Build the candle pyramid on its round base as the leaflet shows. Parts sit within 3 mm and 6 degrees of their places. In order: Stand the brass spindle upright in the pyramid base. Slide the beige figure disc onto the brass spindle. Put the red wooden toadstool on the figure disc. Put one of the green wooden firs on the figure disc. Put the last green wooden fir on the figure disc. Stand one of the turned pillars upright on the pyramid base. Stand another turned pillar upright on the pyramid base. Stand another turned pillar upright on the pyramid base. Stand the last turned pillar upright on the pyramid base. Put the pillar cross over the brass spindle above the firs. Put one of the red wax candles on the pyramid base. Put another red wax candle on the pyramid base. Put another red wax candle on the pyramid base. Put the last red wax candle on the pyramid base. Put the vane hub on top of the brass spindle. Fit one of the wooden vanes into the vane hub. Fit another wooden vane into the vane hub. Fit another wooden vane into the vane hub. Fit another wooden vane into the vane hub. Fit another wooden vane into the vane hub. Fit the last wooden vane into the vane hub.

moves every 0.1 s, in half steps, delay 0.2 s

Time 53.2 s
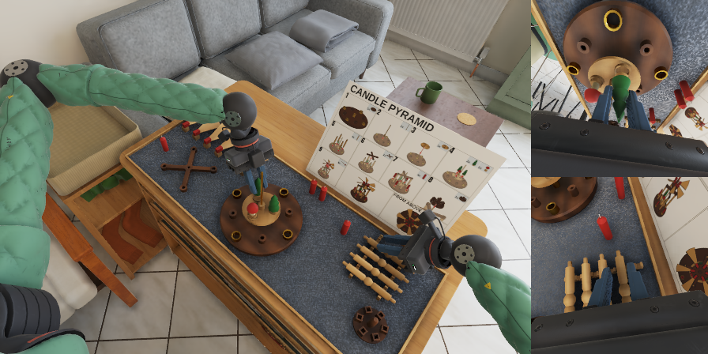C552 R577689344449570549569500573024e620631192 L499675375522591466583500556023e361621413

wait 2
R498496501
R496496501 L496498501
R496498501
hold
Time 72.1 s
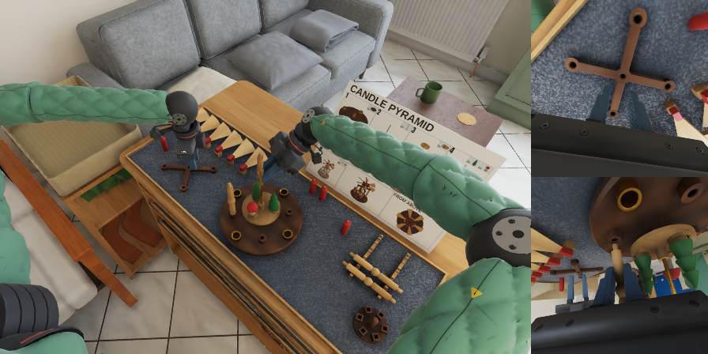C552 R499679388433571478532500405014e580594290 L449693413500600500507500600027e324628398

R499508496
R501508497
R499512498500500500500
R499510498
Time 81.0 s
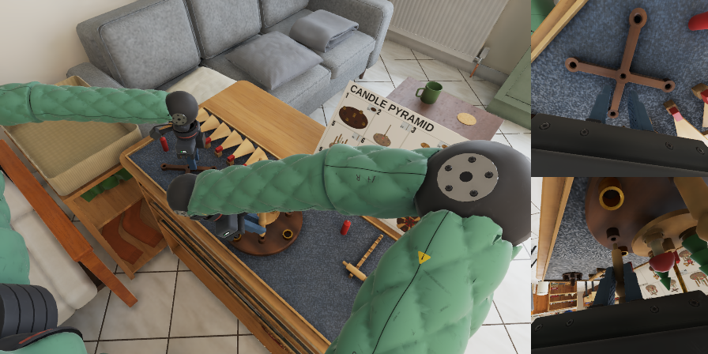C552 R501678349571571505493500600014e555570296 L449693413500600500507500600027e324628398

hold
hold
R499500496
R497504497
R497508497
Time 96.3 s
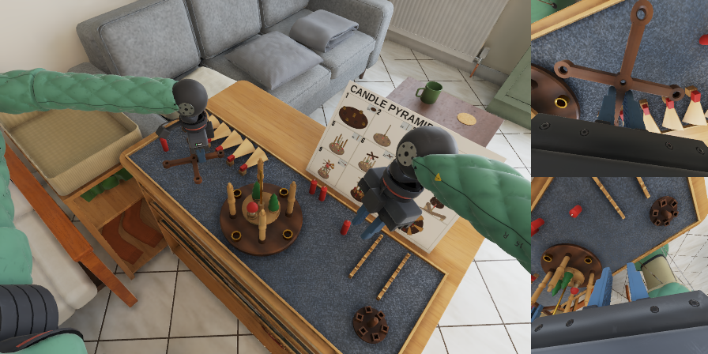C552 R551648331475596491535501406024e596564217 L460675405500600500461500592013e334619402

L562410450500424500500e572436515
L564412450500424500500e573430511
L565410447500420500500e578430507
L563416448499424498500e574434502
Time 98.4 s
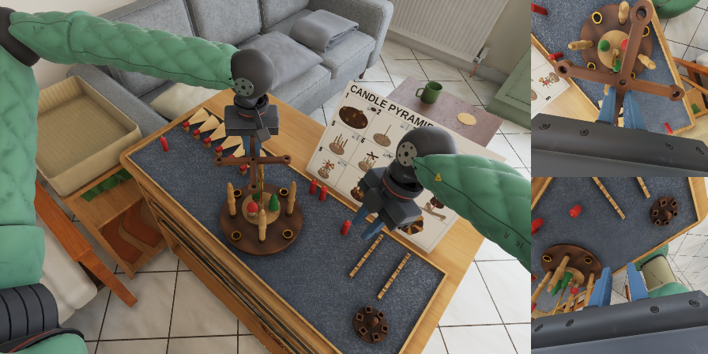C552 R550648331475596491535501406024e596563217 L495644379500600500400500497013e371588405

L509500490
L507500491
L507498491
L507498491
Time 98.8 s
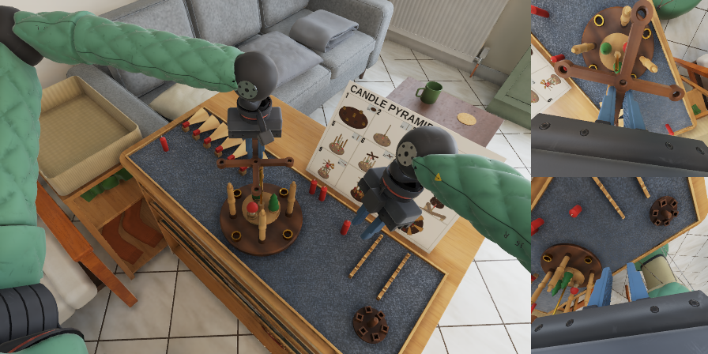C552 R550648331475596491535501406024e596563217 L497645377500600500400500497013e374587405

L508500493500502500500
L510500492
L508502493
L502504495
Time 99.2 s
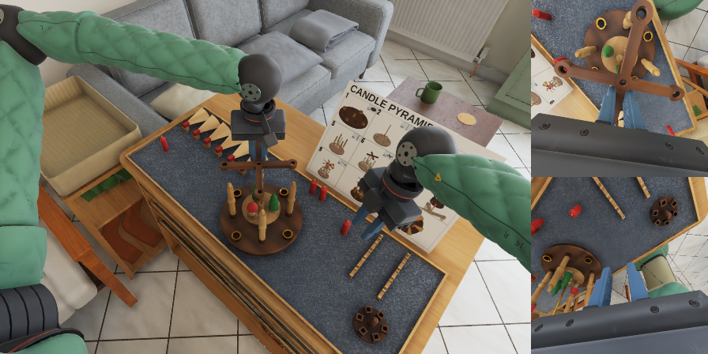C552 R550648331475596491535501406024e596563217 L499645376500600500400500498013e376587405

L499508496
L499508498
L499508498
L499508496
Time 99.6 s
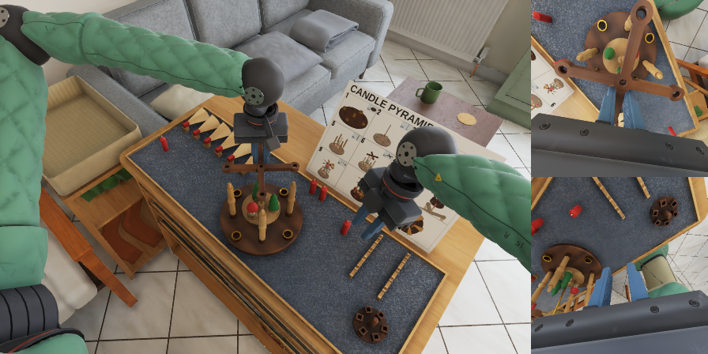C552 R550648331475596491535501406024e596563217 L500646375500600500400500498013e377587406

L500508496
L500508496e509500501
L500508496e509500501
L500506496e512506504
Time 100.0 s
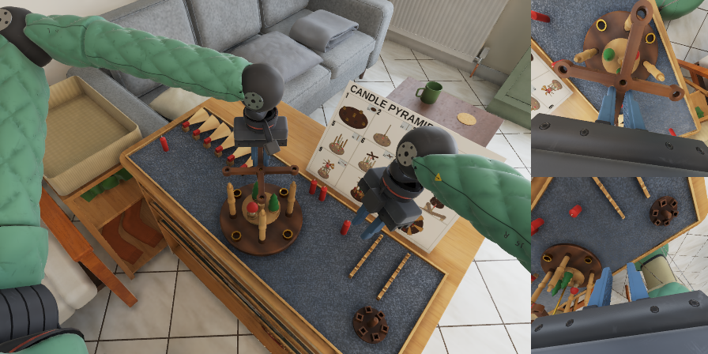C552 R550648331475596491535501406024e596563217 L500649375500600500400500498013e377588406

L500508496
L500510496
L500508496
L500508496
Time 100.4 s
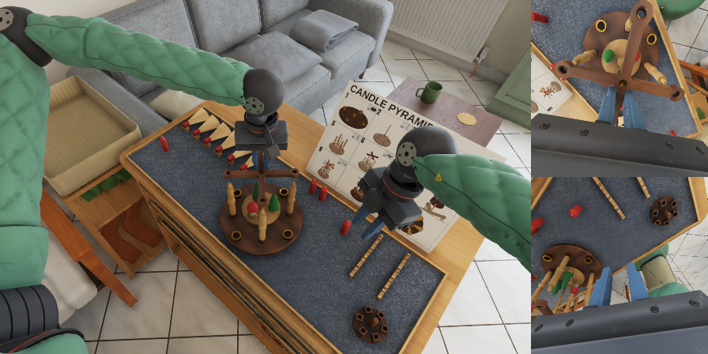C552 R550648331475596491535501406024e596563217 L500652375500600500400500498013e378589406

L499508498
L499508498
L499508498
L499510498
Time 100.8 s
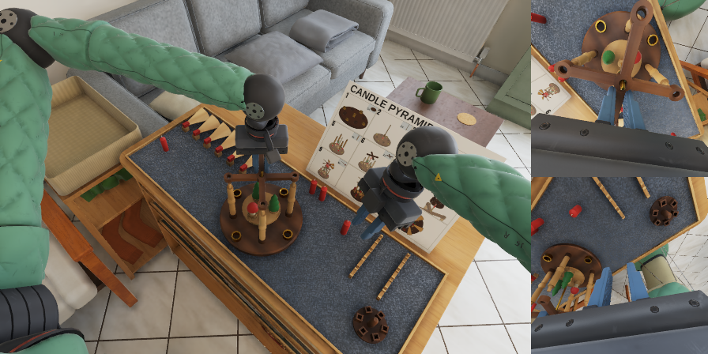C552 R550648331475596491535501406024e596563217 L500654374500600500400500498013e378590407

L499510498
L499508496
L499508496
L499508498
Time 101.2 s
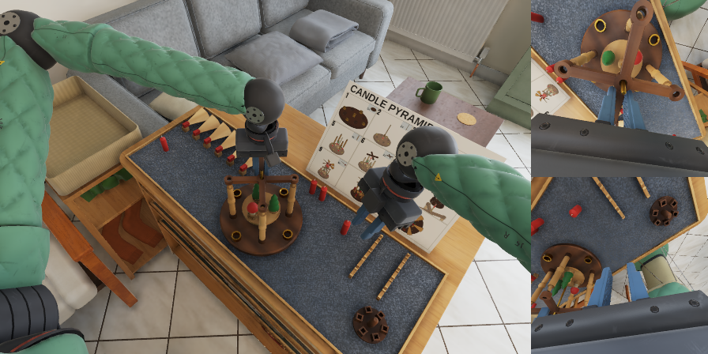C552 R550648331475596491535501406024e596563217 L500657374500600500400500498013e379591407

L499508498
L499508498
L499508498
L499508498
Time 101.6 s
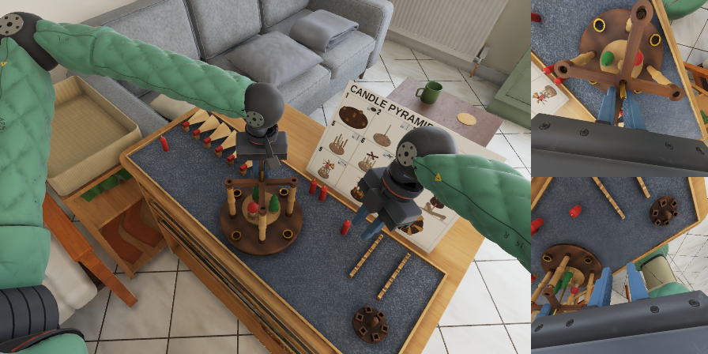C552 R550648331475596491535501406024e596563217 L500659374500600500400500498013e379592408

L499506498
L499502498
hold
L499498498502500499500
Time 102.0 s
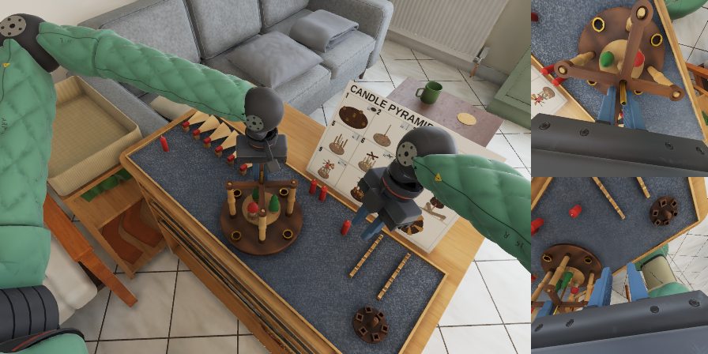C552 R550648331475596491535501406024e596563217 L500661374500600500400500498013e379593408

hold
hold
L499500498502500499514
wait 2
L499498498
R498498501500500500506 L499492498
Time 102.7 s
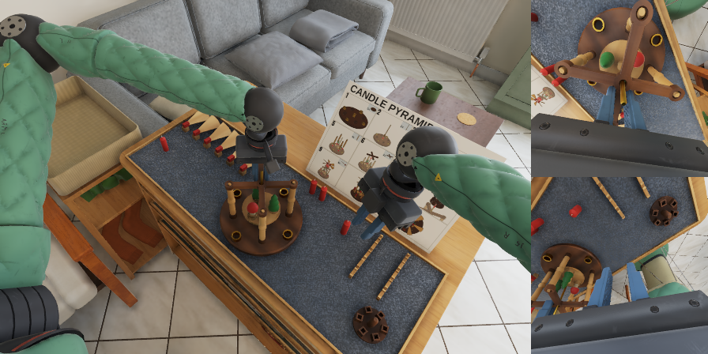C552 R550648331475596491535501406024e596563217 L500661374500600500400500498025e379593408

R495502510 L499482498500500500500
R493510526503496497500 L499470498e505490496
R489520554508490493500 L495462504e502490495
R485528577510486488500 L488458513500504500500e492494497
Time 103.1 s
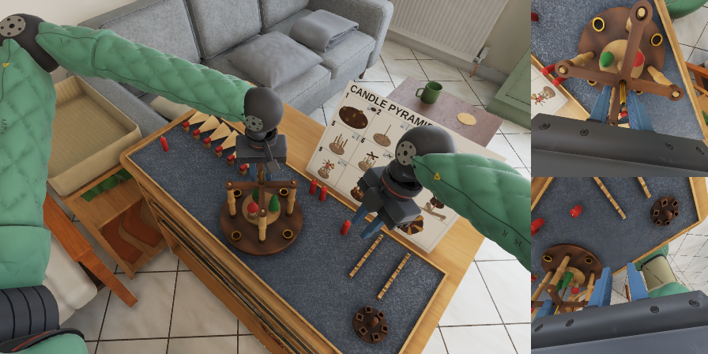C552 R550649333475596491536501407030e595563220 L500659374500600500400500498027e379591408

R481534595515480483500 L472464534500516500500e471506498
R479540607518476480500 L457468555500526500500e453520501
R478542609517474478500 L441476574500534500500e436534501
R479542607517474476500 L435480583500540500500e432538501
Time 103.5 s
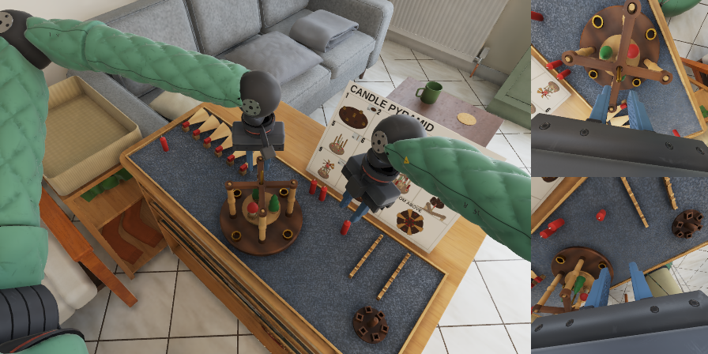C552 R547656350485599497547504412030e590563240 L496652380500600500400500506027e371592406

R480546604517474476500 L432488584500542500500e435544499
R482548603517472476500 L432490586503542501500e437540497
R483550594515474477500 L437494582503540501500e445538496
R486548585513478478500 L442494578501538502500e454536496
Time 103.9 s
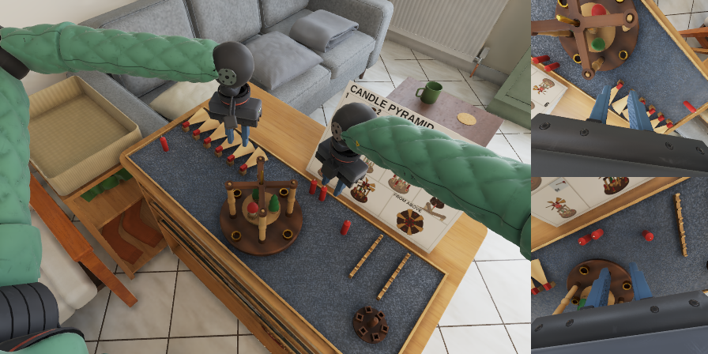C552 R542666374502600507564504424030e581564262 L482649398501600499406501535027e354600405

R490546562509486484500 L450496566501530502500e464530497
R494544539505492492500 L460496552502522499500e475522497
R499532515 L474496532
R501522502 L485496517501504502500
